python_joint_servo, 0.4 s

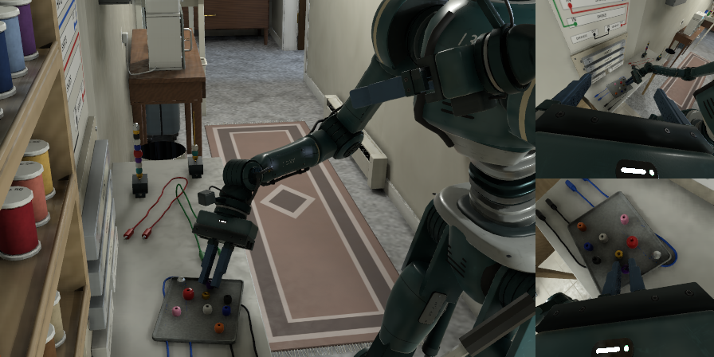R joints 12 29 -30 98 -134 54 -23, 483 -122 23, 44 51 -74, 75 -66 0, 15. L joints 23 64 26 132 -64 79 -11, 338 227 485, 46 -77 -43, -88 -48 -9, 110. Torso joints 467. Base. Camera 701 879 719, -28 -86 -43, -95 30 2
right.servo_j([0.216, 0.502, -0.529, 1.704, -2.333, 0.938, -0.397])
right.gripper.move(0.015)
left.servo_j([0.398, 1.119, 0.459, 2.311, -1.120, 1.377, -0.187])
left.gripper.move(0.110)
torso.move(0.467)
base.move(0.000, 0.000, 0.000)

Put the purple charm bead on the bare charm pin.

right.servo_j([0.196, 0.550, -0.457, 1.836, -2.342, 1.033, -0.309])
right.gripper.move(0.010)
left.servo_j([0.396, 1.117, 0.460, 2.313, -1.121, 1.377, -0.187])
